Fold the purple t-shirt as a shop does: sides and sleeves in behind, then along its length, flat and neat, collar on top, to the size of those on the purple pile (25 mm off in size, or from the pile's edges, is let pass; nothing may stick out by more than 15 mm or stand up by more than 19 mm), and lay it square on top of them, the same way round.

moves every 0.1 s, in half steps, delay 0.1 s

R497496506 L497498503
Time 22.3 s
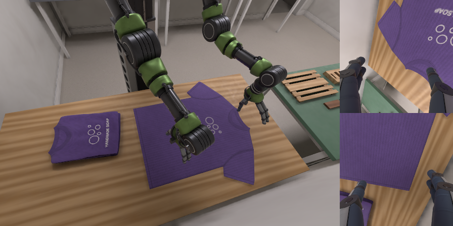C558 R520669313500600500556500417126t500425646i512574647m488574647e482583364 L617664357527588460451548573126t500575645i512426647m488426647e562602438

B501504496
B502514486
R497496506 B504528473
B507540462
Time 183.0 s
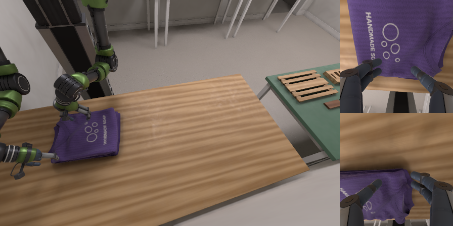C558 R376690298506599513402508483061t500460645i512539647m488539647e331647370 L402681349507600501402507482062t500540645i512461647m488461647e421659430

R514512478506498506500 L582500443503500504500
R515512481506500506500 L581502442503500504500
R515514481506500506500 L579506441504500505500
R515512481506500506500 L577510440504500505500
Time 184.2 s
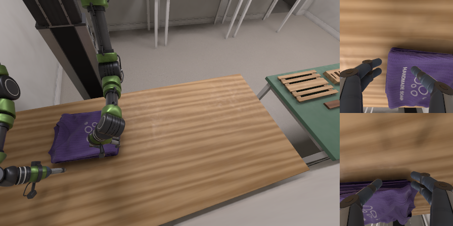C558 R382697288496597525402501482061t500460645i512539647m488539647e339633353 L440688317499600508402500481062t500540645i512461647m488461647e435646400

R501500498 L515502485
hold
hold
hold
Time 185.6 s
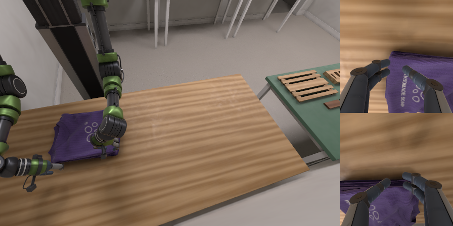C558 R385694292505599513402507482024t500480646i512520647m488520647e336642363 L440691317499600504402500482022t500520646i512480647m488481647e435646401

R521494544486500483500t500508497i500494498m500494498 L494516510t500493498i500506498m500507498
R522498542493500484500t500517493i500486495m500486495 L496514507t500485494i500512496m500513496
R523502541499500486500t500501500i500498500m500498500 L497512505497500501500t500498499i500503499m500502499
R524504539502500488500t500507498i500493498m500493498 L498510503t500505503i500497502m500495502
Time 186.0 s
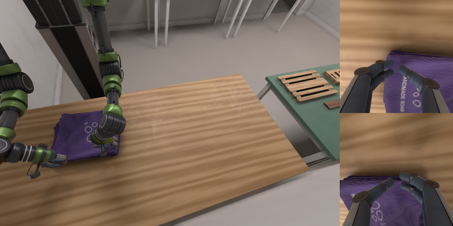C558 R389693299515599503403516481007t500489642i512513645m488513645e333649374 L438694319500600501402500482005t500511643i512488645m488490645e434649405

R524504539502500488500t500491505i500506503m500505503 L500510504t500509504
R524504539502500488500t500493503 L500510504
R521508540503500486500 L500514504
R522510535504500484500 L498516503
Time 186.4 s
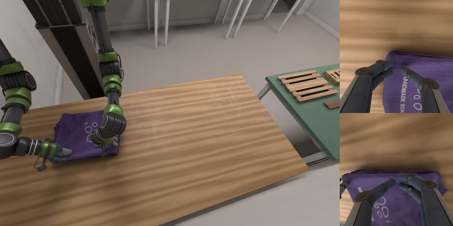C558 R394694306523597504405523481008t500487644i512513646m488512646e332652380 L438697319500600499402500482013t500515645i512486647m488485647e434649406

R517516528502500488500 L499522502
R513518519 L499526502
R505518512 L499524502
R502514508 L501518503
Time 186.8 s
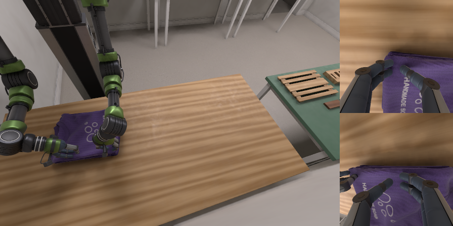C558 R398697311530595506407531482014t500484645i512515646m488514646e331654385 L438701319500600500402500482014t500516645i512485647m488485647e434650407

hold
R499502502 L499504502
L499502502i500499500
hold
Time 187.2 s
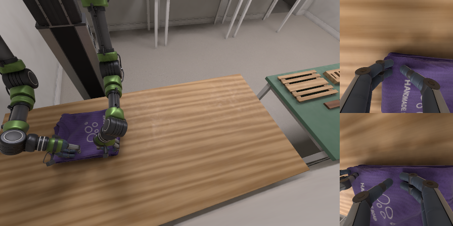C558 R398699312531595506407531482014t500484645i512515646m488514646e330654385 L438703319500600499402500482014t500516645i512486647m488485647e434650407

hold
Lm500500499
hold
R496498500
R489500499
R480502498 Li500498500
R476504498 Lm500500501
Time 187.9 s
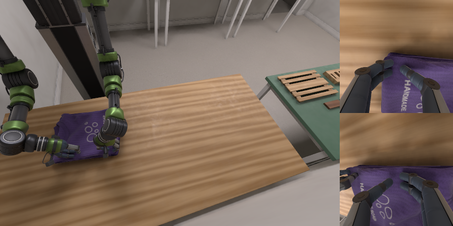C558 R397699311530595506407531482014t500484645i512515646m488514646e330654385 L438703319500600499402500482014t500516645i512486646m488485646e434650407

R472502496
R471500495
R470498497 Li500499501
R471498498
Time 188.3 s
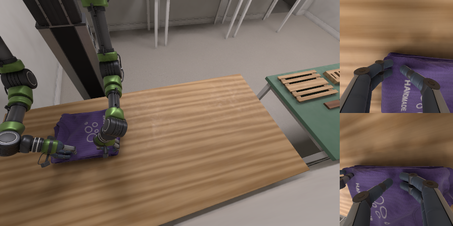C558 R392699310531595506407531482014t500484645i512515646m488514646e329654385 L438703319500600499402500482014t500516645i512485646m488485647e434650407

R471498498
R471500498
R471500495
R471500495
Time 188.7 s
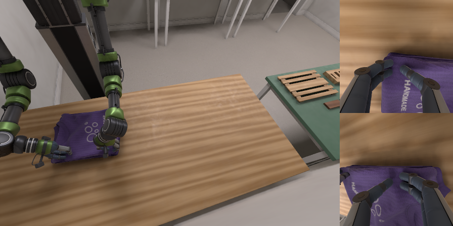C558 R387699310531595506407531482014t500484645i512515646m488514646e327655386 L438703319500600499402500482014t500516645i512485646m488485647e434650407

R472498496
R471500498 Li500498501
R471500495
R471502495
